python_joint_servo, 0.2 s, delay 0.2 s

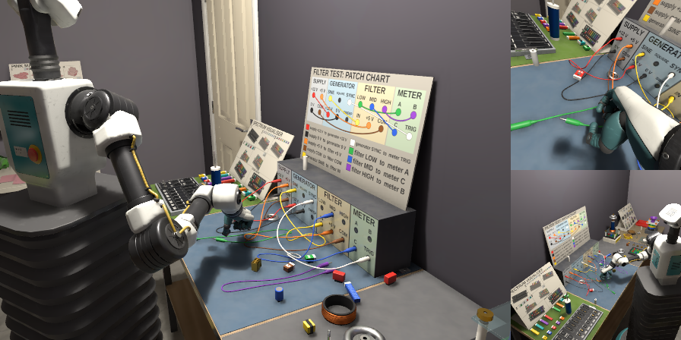R joints -27 36 124 30 -51 30, 339 -286 40, 3 31 -95, 100 -8 1, 11, tips 18 28 107, 17 65 108, 7 44 74, -10 40 66, -21 39 59. Torso joints 446. Base. Camera -617 -922 637, 83 47 -32, 48 -88 -3
arm.servo_j([-0.465, 0.633, 2.171, 0.527, -0.897, 0.530])
arm.gripper.move(0.011)
arm.move_thumb(0.018, 0.028, 0.107)
arm.move_index(0.017, 0.065, 0.108)
arm.move_middle(0.007, 0.044, 0.074)
arm.move_ring(-0.010, 0.040, 0.066)
arm.move_little(-0.021, 0.039, 0.059)
torso.move(0.446)
base.move(0.000, 0.000, 0.000)

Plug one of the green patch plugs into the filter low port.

arm.servo_j([-0.431, 0.560, 2.183, 0.649, -0.972, 0.267])
arm.move_thumb(0.018, 0.029, 0.107)
arm.move_index(0.017, 0.066, 0.108)
arm.move_ring(-0.010, 0.041, 0.065)
arm.move_little(-0.022, 0.040, 0.058)
